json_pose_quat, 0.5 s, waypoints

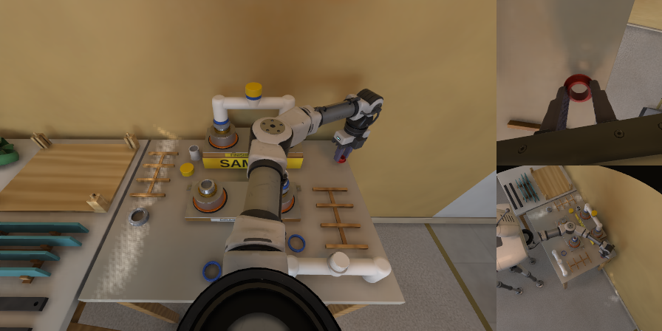R 832 -273 850, -1 1 -100, 50 -87 -1, 30. Base. Camera 248 9 1420, 66 8 -75, 11 -99 0
{"arm": {"position": [0.832, -0.273, 0.850], "rotation": [0.004, -0.966, -0.257, 0.003], "gripper": 0.030}, "base": [0.000, 0.000, 0.000]}

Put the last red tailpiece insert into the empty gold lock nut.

{"arm": {"position": [0.815, -0.236, 0.962], "rotation": [0.005, -0.967, -0.256, 0.004], "gripper": 0.026}}
